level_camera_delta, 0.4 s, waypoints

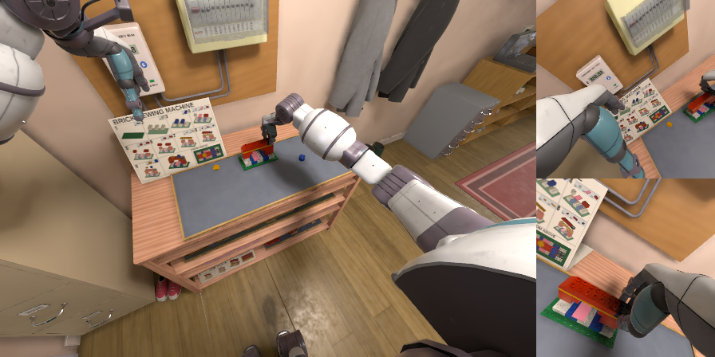R 6 605 732, -4 100 -1, -39 -1 92, 25, tips 21 35 153, 34 80 154, 9 81 154. L -324 249 458, 0 100 0, 33 0 -94, 119, tips 22 14 152, 30 -130 154, 6 -130 154. Camera 1498, 0 78 62, 100 0 0

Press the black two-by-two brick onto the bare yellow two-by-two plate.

R500500500499500500503t500498499i500501500m500501500 L500499503500500500500
